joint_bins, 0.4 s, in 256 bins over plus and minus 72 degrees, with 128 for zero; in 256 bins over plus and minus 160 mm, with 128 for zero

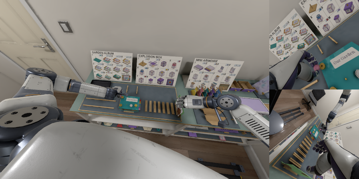R joints 40 60 -57 111 91 -55 -77, 468 -188 222, 35 7 -93, -25 97 -2, 60, tips 15 9 125, 21 84 125, 4 84 125, -12 85 122, -27 87 109. L joints 55 61 -103 111 10 -58 102, 457 296 89, 1 0 -100, -97 -26 -1, 17, tips 15 -31 124, 24 -63 125, 7 -62 125, -10 -41 60, -21 -40 55. Torso joints 819. Base. Head 21 55. Camera 117 26 770, 54 20 -82, 36 -93 0

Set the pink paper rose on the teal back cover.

128 128 128 128 128 128 128 158 128 128 128 128 128 128 128 128 128 128 128 128 128 128 128 119 115 129 137 120 106 136 3 128 128 128 128 128 128 128 128 128 127 127 127 128 128 128 129 128 128 128 128 128
